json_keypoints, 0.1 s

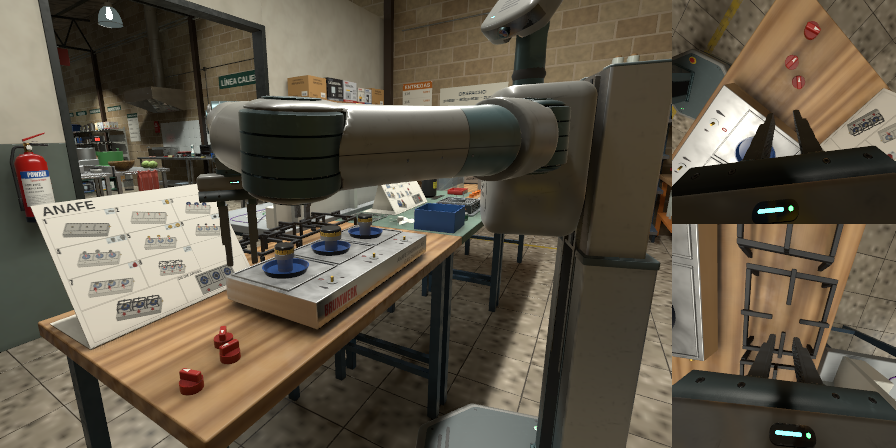R 727 -250 111, 1 0 -100, 98 -22 1, 31. L 577 346 153, 0 -1 -100, 82 57 -1, 35. Base. Camera 166 920 375, 34 -91 -23, -94 -34 -3
{"right": {"points": [726.3, -249.3, 231.2, 702.0, -244.1, 111.1, 752.0, -255.2, 111.4]}, "left": {"points": [577.3, 347.1, 272.7, 599.4, 362.2, 152.5, 554.5, 330.7, 152.8]}, "base": [0.0, 0.0, 0.000]}

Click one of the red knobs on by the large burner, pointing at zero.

{"right": {"points": [726.4, -249.5, 231.2, 702.0, -244.2, 111.0, 752.0, -255.3, 111.3]}, "left": {"points": [584.2, 402.2, 237.5, 607.2, 417.9, 117.6, 561.5, 387.6, 117.4]}, "base": [-0.1, 0.1, 0.000]}
